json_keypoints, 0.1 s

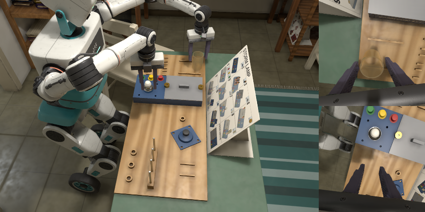R 387 -59 186, 0 1 -100, 97 25 0, 41. L 572 297 78, 0 1 -100, -93 -36 0, 75. Base. Camera 604 -866 1049, -13 63 -77, 98 19 -2
{"right": {"points": [387.5, -59.7, 306.1, 357.7, -66.3, 186.1, 416.9, -50.8, 186.2]}, "left": {"points": [572.1, 295.8, 197.8, 527.8, 279.7, 77.8, 616.1, 313.4, 77.9]}, "base": [0.0, 0.0, 0.000]}

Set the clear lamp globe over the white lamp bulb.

{"right": {"points": [404.7, -116.4, 302.1, 374.7, -124.0, 182.2, 433.9, -108.5, 182.1]}, "left": {"points": [572.1, 295.3, 197.9, 527.8, 279.2, 77.8, 616.2, 312.8, 78.0]}}
